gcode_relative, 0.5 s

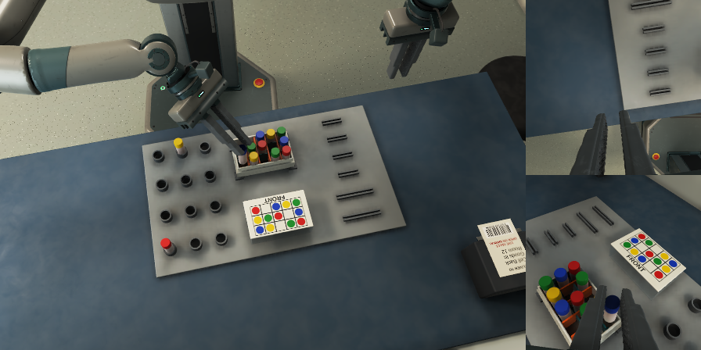R 578 131 928, 42 57 -71, 80 -60 0, 19. L 461 479 1013, 0 0 -100, 14 -99 0, 17. Base. Camera 1053 152 1791, -42 2 -91, 6 100 0

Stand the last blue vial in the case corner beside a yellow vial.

T1 G91 G1 X0.5 Y-0.4 Z-37.1 A0.7 B0.4 C0.0 S0.0
